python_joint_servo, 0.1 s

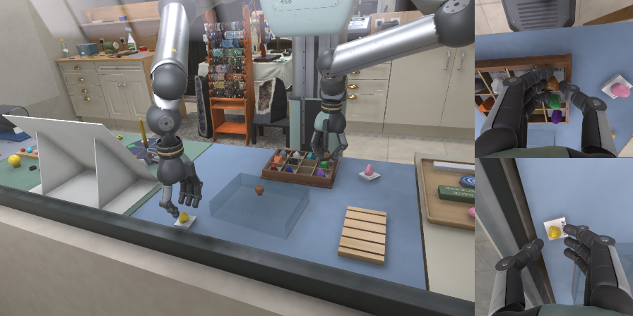R joints 82 9 -125 44 -57 19 -43, 659 -183 862, 0 -1 -100, -100 7 0, 33, tips 0 -26 145, 23 24 146, 0 25 147, -23 24 146. L joints 66 28 -115 125 -69 -39 86, 256 108 846, 0 -3 -100, 15 99 -3, 17, tips 0 17 144, 23 -10 145, 0 -18 147, -23 -11 145. Torso joints 858. Base. Camera 1168 245 1310, -80 -40 -45, -41 91 -9
right.servo_j([1.427, 0.161, -2.189, 0.770, -0.996, 0.323, -0.744])
right.gripper.move(0.033)
right.move_thumb(0.000, -0.026, 0.145)
right.move_index(0.023, 0.024, 0.146)
right.move_middle(0.000, 0.025, 0.147)
right.move_ring(-0.023, 0.024, 0.146)
left.servo_j([1.155, 0.488, -2.014, 2.188, -1.210, -0.674, 1.498])
left.gripper.move(0.017)
left.move_thumb(0.000, 0.017, 0.144)
left.move_index(0.023, -0.010, 0.145)
left.move_middle(0.000, -0.018, 0.147)
left.move_ring(-0.023, -0.011, 0.145)
torso.move(0.858)
base.move(0.000, 0.000, 0.000)

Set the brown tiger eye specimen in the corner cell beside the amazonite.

right.servo_j([1.420, 0.156, -2.192, 0.759, -0.992, 0.326, -0.747])
right.gripper.move(0.034)
left.servo_j([1.155, 0.489, -2.015, 2.187, -1.209, -0.674, 1.496])
left.gripper.move(0.003)
left.move_thumb(0.000, 0.014, 0.143)
left.move_middle(0.000, -0.010, 0.144)
left.move_ring(-0.023, -0.012, 0.145)
